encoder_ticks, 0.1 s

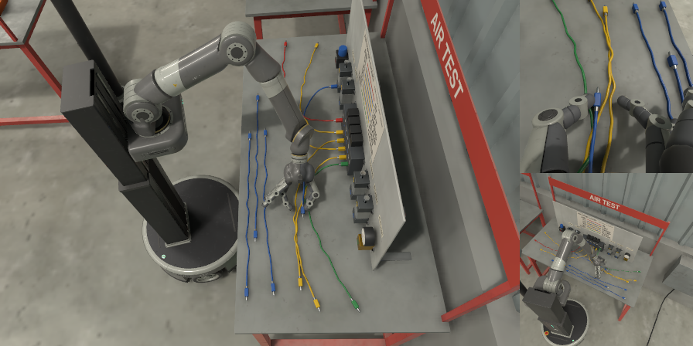R joints 3 57 -17 103 139 -41 60, 507 -329 34, -19 -63 -75, -96 28 0, 39, tips 0 -32 176, 30 125 157, 0 29 178, -30 123 158. Torso joints 871. Base. Camera 342 -923 1368, 3 50 -87, 97 -21 -8
2087,2697,1856,3222,3628,1583,2736,39,0,-32,176,30,125,157,0,29,178,-30,123,158,871,0,0,2048

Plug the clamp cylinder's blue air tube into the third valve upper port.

2087,2697,1856,3222,3628,1583,2736,26,0,-28,175,30,124,158,0,23,177,-30,125,157,871,0,0,2048
